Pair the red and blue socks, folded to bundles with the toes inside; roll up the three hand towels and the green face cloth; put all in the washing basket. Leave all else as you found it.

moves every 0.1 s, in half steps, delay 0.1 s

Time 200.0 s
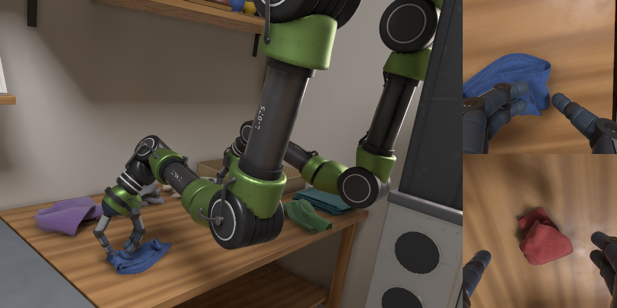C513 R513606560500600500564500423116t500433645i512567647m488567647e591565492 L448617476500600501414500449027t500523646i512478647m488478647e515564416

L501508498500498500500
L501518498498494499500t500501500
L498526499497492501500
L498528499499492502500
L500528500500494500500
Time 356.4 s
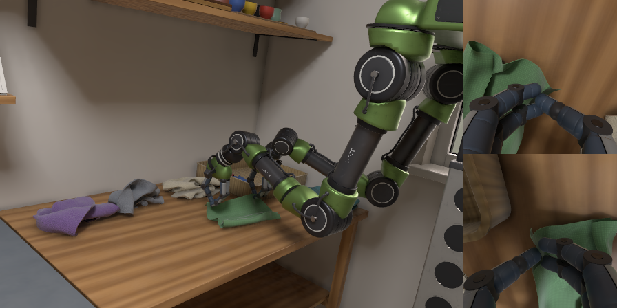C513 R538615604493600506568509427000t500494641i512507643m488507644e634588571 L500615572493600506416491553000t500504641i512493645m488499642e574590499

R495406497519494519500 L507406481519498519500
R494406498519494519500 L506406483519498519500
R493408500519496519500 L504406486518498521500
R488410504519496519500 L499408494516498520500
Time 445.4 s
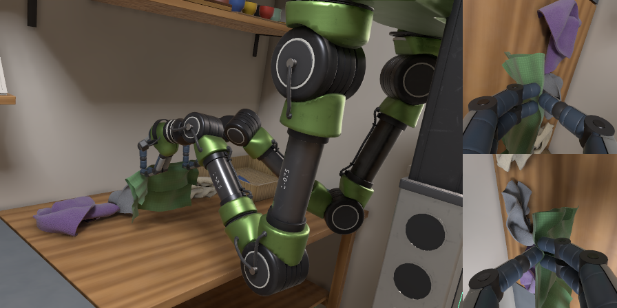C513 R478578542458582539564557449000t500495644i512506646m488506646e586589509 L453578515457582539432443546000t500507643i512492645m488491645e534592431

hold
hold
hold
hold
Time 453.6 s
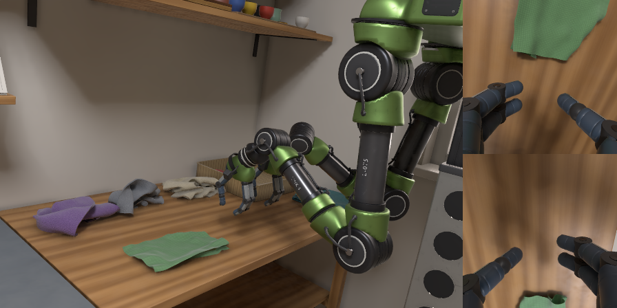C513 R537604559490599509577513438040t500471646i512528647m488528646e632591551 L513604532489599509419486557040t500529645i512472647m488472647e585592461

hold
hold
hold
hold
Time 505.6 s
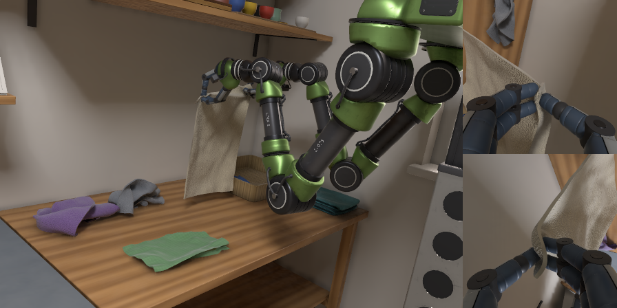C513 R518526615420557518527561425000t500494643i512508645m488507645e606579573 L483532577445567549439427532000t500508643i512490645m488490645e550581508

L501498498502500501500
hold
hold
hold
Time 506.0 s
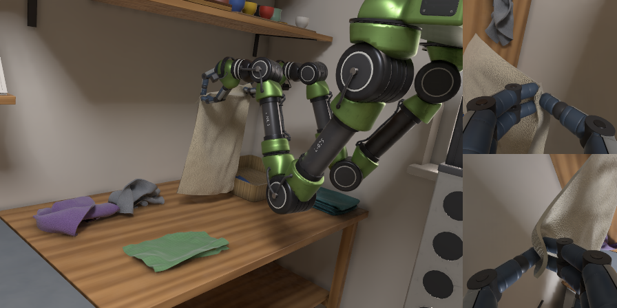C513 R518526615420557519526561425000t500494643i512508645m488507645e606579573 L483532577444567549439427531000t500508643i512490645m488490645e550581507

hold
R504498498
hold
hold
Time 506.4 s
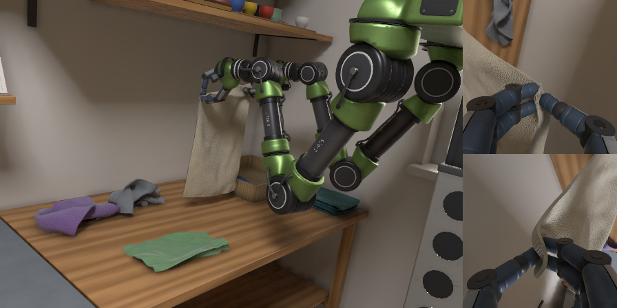C513 R517526615420557519526561425000t500494643i512508645m488507645e606579573 L483532577444567549439427531000t500508643i512490645m488490645e550581507

hold
hold
hold
hold
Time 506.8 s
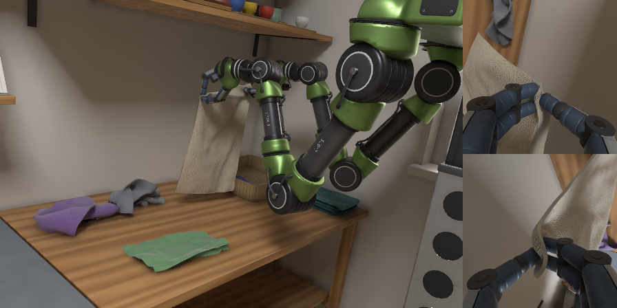C513 R518526615420557519526561425000t500494643i512508645m488507645e606579573 L483532577444567549439427531000t500508643i512490645m488490645e550581507

hold
hold
hold
hold
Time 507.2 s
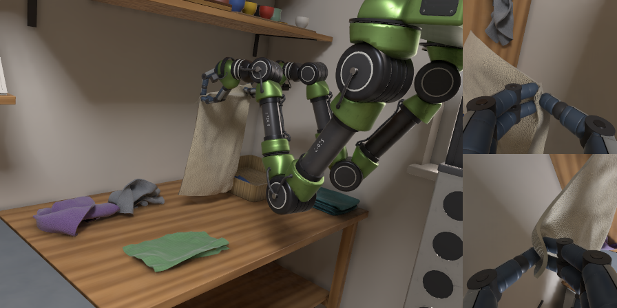C513 R518526615420557519526561425000t500494643i512508645m488507645e606579573 L483532577444567549439427531000t500508643i512490645m488490645e550581507

hold
hold
hold
hold
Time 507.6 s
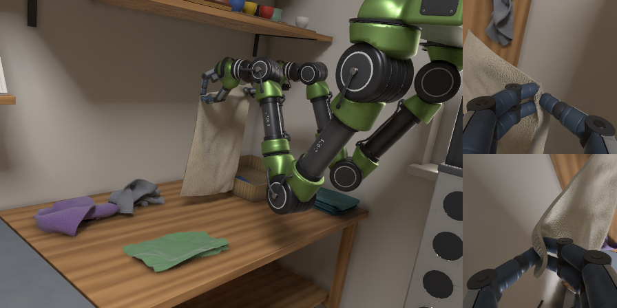C513 R518526615420557519526561425000t500494643i512508645m488507645e606579573 L483532577444567549439427531000t500508643i512490645m488490645e550581507

hold
hold
hold
hold
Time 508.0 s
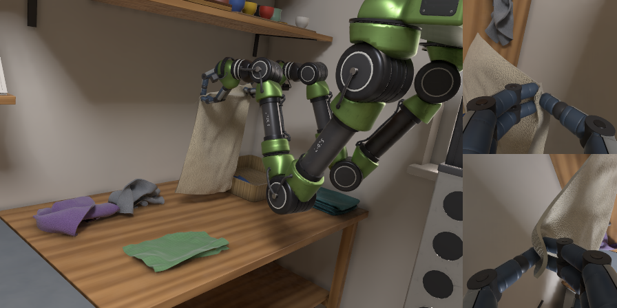C513 R518526615420557519526561425000t500494643i512508645m488507645e606579573 L483532577444567549439427531000t500508643i512490645m488490645e550581507

hold
hold
hold
hold
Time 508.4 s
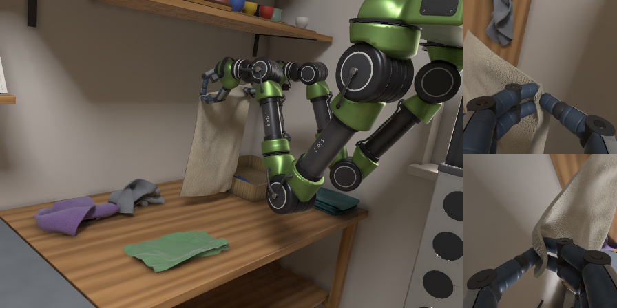C513 R518526615420557519526561425000t500494643i512508645m488507645e606579573 L483532577444567549439427531000t500508643i512490645m488490645e550581507

hold
hold
hold
hold
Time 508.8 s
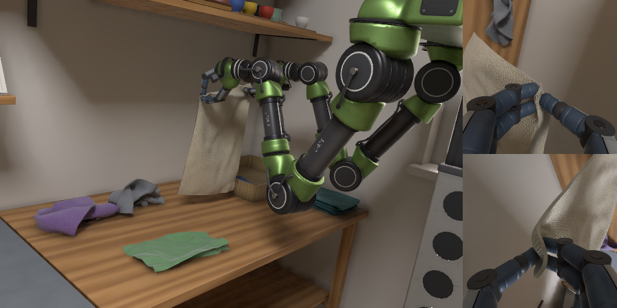C513 R518526615420557519526561425000t500494643i512508645m488507645e606579573 L483532577444567549439427531000t500508643i512490645m488490645e550581507

hold
hold
hold
hold
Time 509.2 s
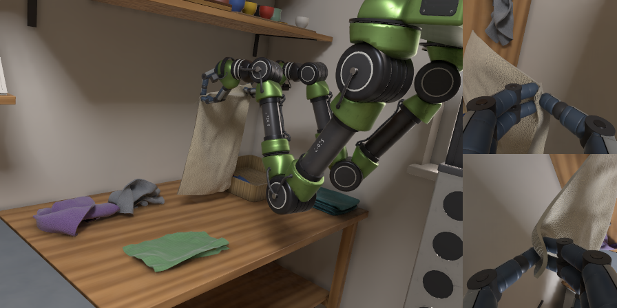C513 R518526615420557519526561425000t500494643i512508645m488507645e606579573 L483532577444567549439427531000t500508643i512490645m488490645e550581507

hold
hold
hold
hold
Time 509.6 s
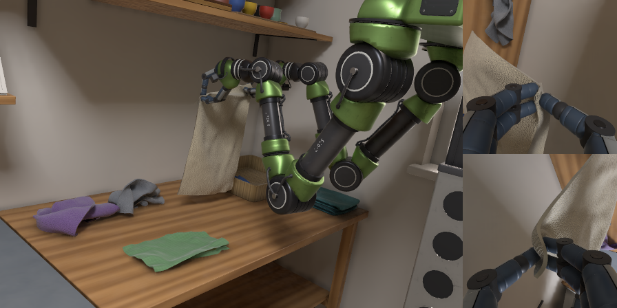C513 R518526615420557519526561425000t500494643i512508645m488507645e606579573 L483532577444567549439427531000t500508643i512490645m488490645e550581507

hold
hold
hold
hold
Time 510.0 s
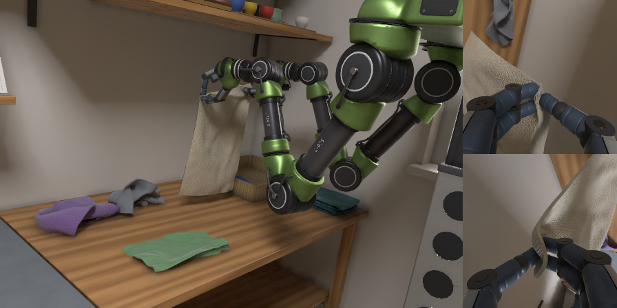C513 R518526615420557519526561425000t500494643i512508645m488507645e606579573 L483532577444567549439427531000t500508643i512490645m488490645e550581507

hold
hold
hold
hold
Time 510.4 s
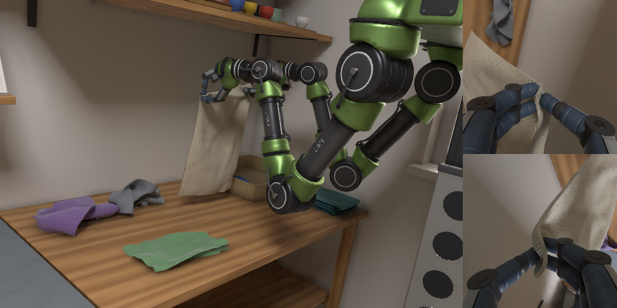C513 R518526615420557519526561425000t500494643i512508645m488507645e606579573 L483532577444567549439427531000t500508643i512490645m488490645e550581507

hold
hold
hold
hold
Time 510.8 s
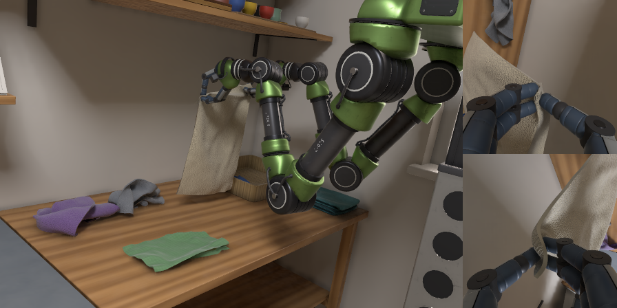C513 R518526615420557519526561425000t500494643i512508645m488507645e606579573 L483532577444567549439427531000t500508643i512490645m488490645e550581507

hold
hold
hold
hold
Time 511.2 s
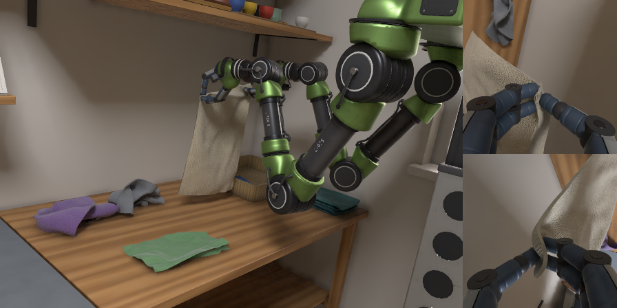C513 R518526615420557519526561425000t500494643i512508645m488507645e606579573 L483532577444567549439427531000t500508643i512490645m488490645e550581507

hold
hold
R487516513 L487516513498502499500
R473534528502498497500 L471532527497502498500
R461548539 L457546537495502497500
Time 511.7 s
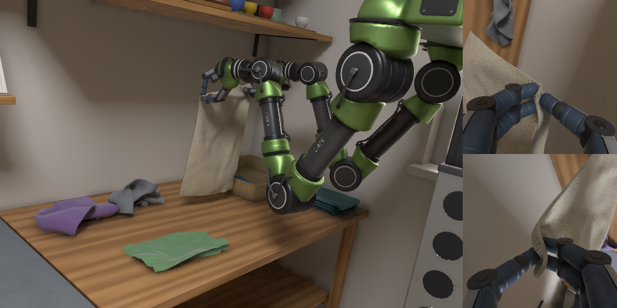C513 R517526615420557519526561425000t500494643i512508645m488507645e606579573 L483532577444567549439427531000t500508643i512490645m488490645e550581507

R457550541502498494500 L454550539493502496500
R461550539502498494500 L457550537493502496500
R471548531503498495500 L467548529496502495500
R494546510503498495500 L488546511496502495500
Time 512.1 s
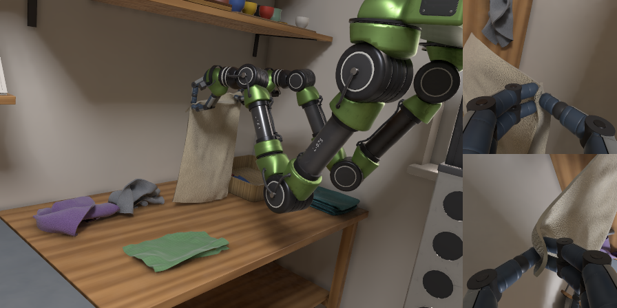C513 R510535623422560518529561426000t500494643i512508645m488507645e607579575 L475541585447570547438430535000t500508643i512490645m488490645e548581508

R516544486502498494500 L508542491
R534544469502498494500 L526540474497500498500
R545548460503498492500 L536542466498500496500
R551558454501496491500 L544552461494500494500
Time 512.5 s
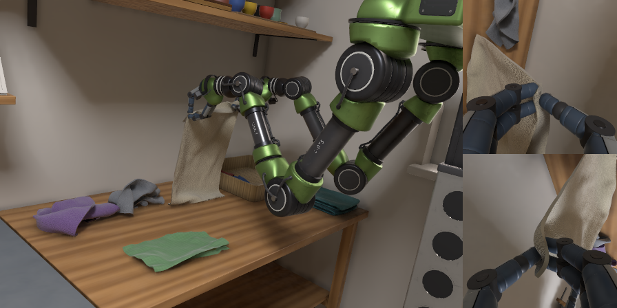C513 R510543623424562517532560427000t500494643i512508645m488507645e611582572 L475549585449573546436432537000t500508643i512490645m488490645e550583504

R555568452499496490500 L549564458494500494500
R557576448499496490500 L552572455494500494500
R560580448500496488500 L555576452494500494500
R561580446500496488500 L556578450494500494500
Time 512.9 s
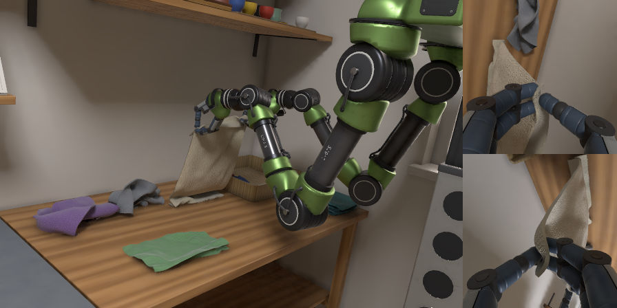C513 R519555615427566516537559428000t500494643i512508645m488507645e623588565 L482560578452576544434436539000t500507643i512490645m488490645e558588495

R561582446500496488500 L554580449493500493500
R559582445500496488500 L553578451493500493500
R558582447502496489500 L553576451494500494500
R557578448501496491500 L552574452496500495500
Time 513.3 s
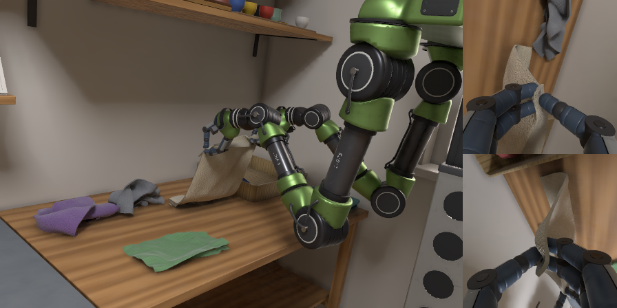C513 R529569605431571515543556429000t500494643i512508645m488507645e639592557 L492574569455579541432440541000t500507643i512490645m488490645e568592482

R557576448503498492500 L554572454498500496500
R556572450504498493500 L552570452497500498500
R556572450504498493500 L554568454
R555572452504500493500 L552568452497500498500
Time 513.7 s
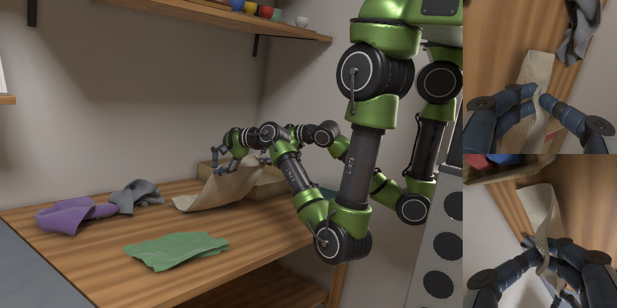C513 R539583596434574515546555431000t500494643i512508645m488507645e655592550 L501587561457581540430442542000t500507643i512490645m488490645e578592467

R553570451504500493500 L552568452
R553570451505500492500 L552568452
R555570452505498492500 L552568452499500497500
R555572452504498493500 L552568452
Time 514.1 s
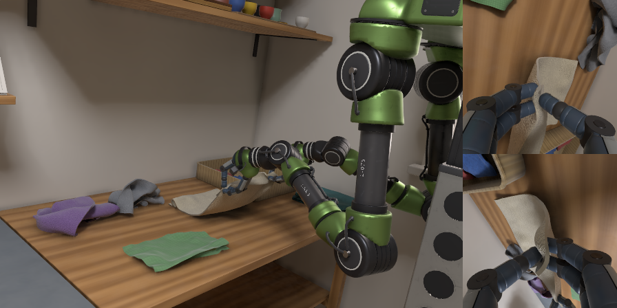C513 R547594589437576517548555432000t500494643i512508645m488507645e671590547 L508597554457582539430443543000t500507643i512490645m488490645e585590453

R556572450504498493500 L555568452
R557572448508500491500 L556566450498500499500
R559572445513500487500 L557566448
R560572443515500484500 L557562448
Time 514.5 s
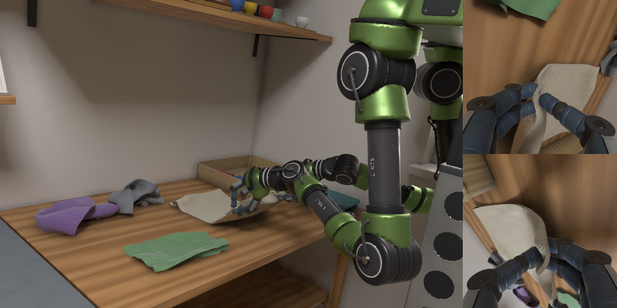C513 R558608580441578519552555434000t500494643i512508645m488507645e685586549 L519610545458582538429444543000t500507643i512490645m488490645e590586438

R560570443518500483500 L558560447
R558562447518500483500 L557552448
R553550451518500483500 L552542452
R536530466513500487500 L536528466
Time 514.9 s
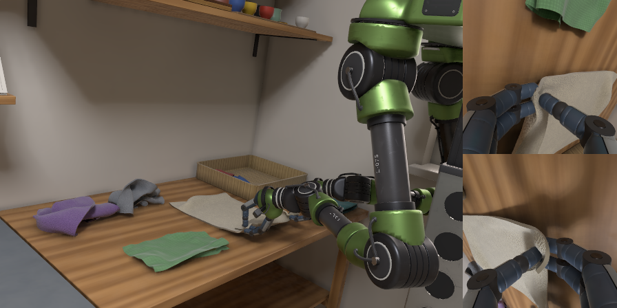C513 R568620570449581527557556440000t500494643i512508645m488507645e691582561 L529621536458583538429444543000t500507642i512490645m488490645e589580425

R518514483
R499500502500502500500 L495496508500500500500
hold
hold
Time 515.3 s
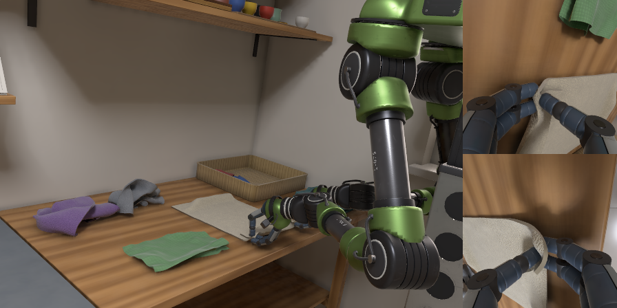C513 R571623567451582530559556442000t500494643i512508645m488507645e691582565 L533624532458582538429444543000t500507642i512490645m488490645e586577420

hold
hold
hold
R501500503498498496500t500515492 L500500500496500495500t500486493
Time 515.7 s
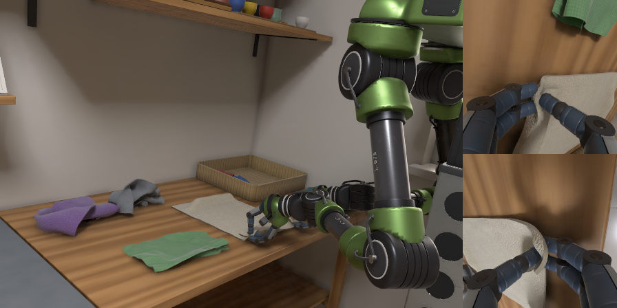C513 R571623567451582531558557442000t500494643i512508645m488507645e690582566 L532623533458582538429444543000t500507642i512490645m488490645e587578421

R499500502494498491500t500509495i500493497m500493496 L500500500493500493500t500492497i500508497m500507497
R499500502491498487500t500498500i500502500m500502500 L498500499492500490500t500503501i500499500m500499500
R500500500493498486500t500491502i500506501m500507501 L498500499490500489500t500510503i500494501m500494501
R500500500493498486500t500487503i500510502m500510502 L498500499490500489500t500513503i500491501m500491501
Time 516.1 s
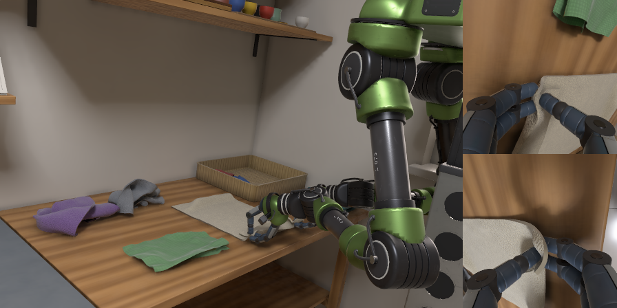C513 R571623567454584528561553441000t500493643i512509645m488508645e690583564 L532623533461585536427448545002t500508643i512489646m488489645e588578422

R499500502493498486500i500507502 L500500500490500489500t500511502i500493500
R497500501491498487500t500492501i500507501m500508501 L500500500490500489500t500508500i500493500m500493500
R498500499491498487500m500504500 L500500500489500488500t500503500i500496500m500496500
R501500498492498483500t500495500i500506500m500506500 L501500498487500487500t500504500i500495500m500495500
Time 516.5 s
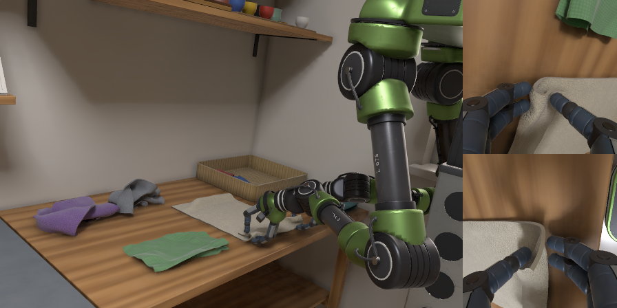C513 R571624567461589523566544439019t500481646i512517647m488517647e688584560 L532624533467589531424456548023t500521646i512481646m488481646e590580425

R502500497491498480500t500497500i500504500m500503500 L504498498485500486500t500504500i500495500m500495500
R502498497492498479500t500494500i500506500m500506500 L505498496485500483500t500505500i500495500m500495500
R503496495491498477500t500497500i500503500m500503500 L506498494485500483500
R502494497492498476500t500494500i500506500m500507500 L505494496485500483500t500504500i500496500m500496500
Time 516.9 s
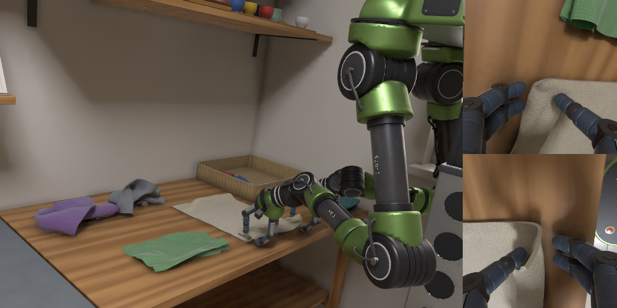C513 R571624567471594519571534438030t500476646i512523647m488522647e685585558 L533624532475594523421466551034t500526645i512475647m488475646e590582430

R502488497492498476500 L505488496485500483500t500503500
R498476499493500481500 L503474499486500484500
R497462501493500486500 L499462502489500488500
R491452506492500490500 L495450504492500490500
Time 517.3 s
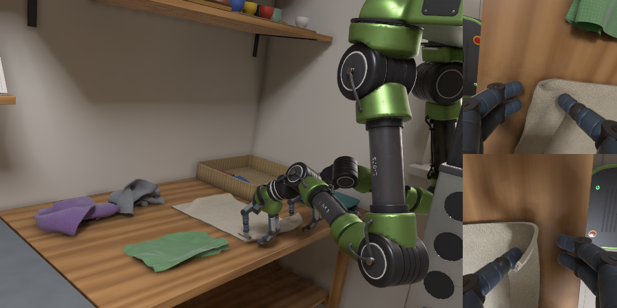C513 R572622566484598514575521437041t500470646i512528647m488529647e678588555 L533622531484598514418479553041t500530646i512472647m488472646e590585436

R486448510492500490500t500501500i500499500m500499500 L488446507491500492500t500499500
R471450519493502493500 L478450512493500493500i500501500m500501500
R457456527494502494500 L466456519494500494500i500501500m500500501
R445464534496504495500t500505499i500496499m500496499 L457464522496498495500t500496499i500503499m500503499
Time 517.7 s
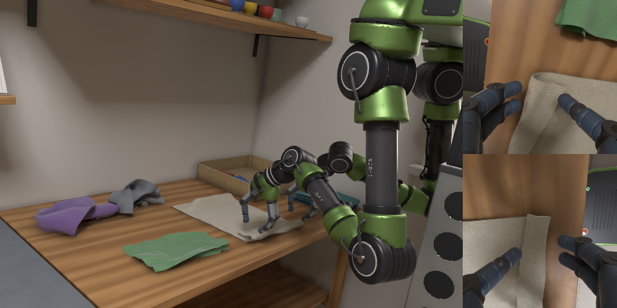C513 R570614568490599509576514436041t500471646i512528647m488529647e670590553 L532614533489599510417486554041t500529646i512471647m488471646e588588444

R439468537496504495500t500503500i500497500m500497500 L451468525496498495500t500497500i500503500m500503500
R435470539498504496500t500505499i500496499m500496499 L448470526496498495500t500495499i500504499m500504499
R436472537497504498500t500501500i500500501m500499500 L451472525t500499500i500501500m500502500
R457480527t500499500i500501500 L465478518498498499500t500496500i500503500m500503500
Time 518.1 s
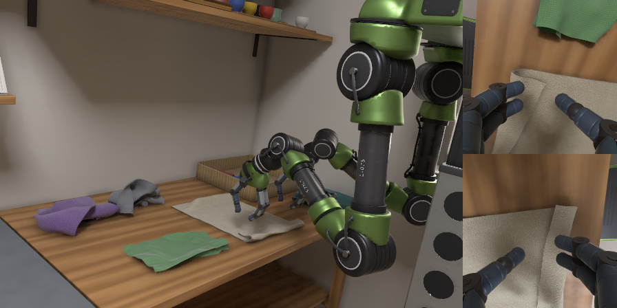C513 R559608574493600506575510434034t500474645i512525646m488526647e653592552 L524608537493599507416490554034t500526645i512474646m488474646e584591457

R480488513i500501500 Lt500501501i500500501m500500501
R496494502t500499500
L503498499500500500500m500499500
R501498498500500500500
